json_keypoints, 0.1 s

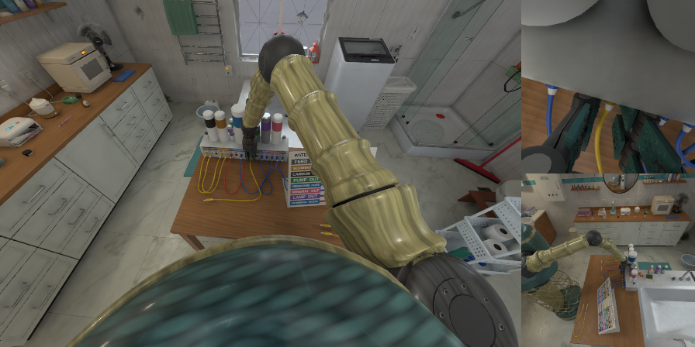R 854 -198 855, -3 1 -100, -38 -93 0, 23. Base. Head -18 52. Camera 122 -24 1661, 59 -19 -79, -31 -95 0
{"arm": {"points": [857.8, -199.3, 974.6, 862.1, -178.7, 854.6, 846.1, -218.2, 854.8]}, "base": [0.0, 0.0, 0.000], "head": [-0.312, 0.908]}

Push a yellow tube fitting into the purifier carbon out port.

{"arm": {"points": [853.8, -195.4, 1000.0, 858.0, -174.7, 880.0, 842.6, -214.4, 880.2]}}
